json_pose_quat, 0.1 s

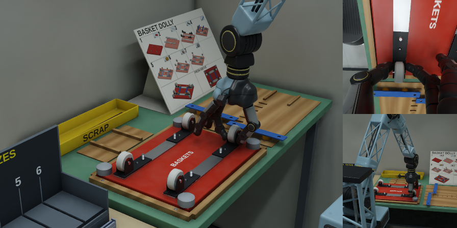R 604 -138 57, 2 1 -100, 99 11 2, 26, tips 0 -28 176, 30 95 176, 0 22 178, -30 95 176. Base. Camera -117 961 695, 60 -69 -40, -76 -66 1
{"arm": {"position": [0.604, -0.138, 0.057], "rotation": [0.006, 0.666, 0.746, 0.010], "gripper": 0.026, "thumb": [0.000, -0.028, 0.176], "index": [0.030, 0.095, 0.176], "middle": [0.000, 0.022, 0.178], "ring": [-0.030, 0.095, 0.176]}, "base": [0.000, 0.000, 0.000]}

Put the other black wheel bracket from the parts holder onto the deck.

{"arm": {"position": [0.602, -0.138, 0.059], "gripper": 0.027, "thumb": [0.000, -0.029, 0.176], "middle": [0.000, 0.023, 0.178]}}
